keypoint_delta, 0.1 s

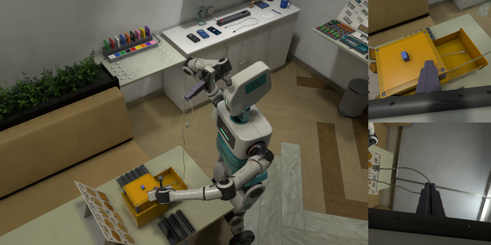R 36 1072 1184, -69 16 -71, -11 -99 -12, 2. L -129 1664 1069, -23 74 63, 94 0 34, 0. Base. Camera 1906, 1 72 69, 100 -2 0

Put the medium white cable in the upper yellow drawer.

R453506539500501501500510501 L499503501505500501496500498
